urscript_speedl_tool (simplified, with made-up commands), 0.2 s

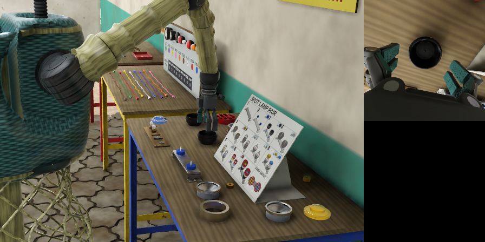R 132 673 2003, 0 100 1, 27 1 -96, 109. Base. Camera 751, 1 31 95, 100 -3 0

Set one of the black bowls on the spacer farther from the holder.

speedl(in_tool([0.014, 0.000, 0.084, 0.00, 0.00, 0.00]), a=5)
rq_move(6)
set_base([0.000, 0.000, 0.00])
